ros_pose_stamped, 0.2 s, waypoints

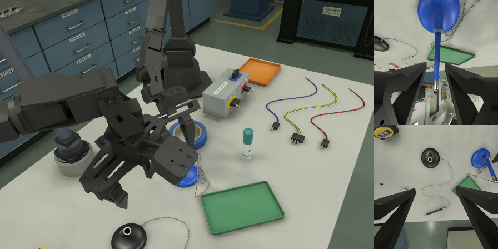R 333 -104 1025, -1 4 -100, 1 100 4, 66. L 303 87 926, 61 -32 -72, 49 87 2, 30. Camera 587 -324 1428, -42 64 -64, 86 51 -6
right_pose: {position: {x: 0.3328, y: -0.1044, z: 1.0246}, orientation: {x: -0.004, y: -1.000, z: -0.022, w: 0.004}}
right_gripper: {position: 0.0660}
left_pose: {position: {x: 0.3029, y: 0.0871, z: 0.9256}, orientation: {x: 0.236, y: 0.898, z: -0.085, w: 0.362}}
left_gripper: {position: 0.0300}

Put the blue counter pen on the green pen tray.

right_pose: {position: {x: 0.3328, y: -0.1045, z: 1.0246}, orientation: {x: -0.004, y: -1.000, z: -0.023, w: 0.004}}
left_pose: {position: {x: 0.3104, y: 0.0855, z: 0.9153}, orientation: {x: 0.229, y: 0.900, z: -0.086, w: 0.361}}
left_gripper: {position: 0.0253}
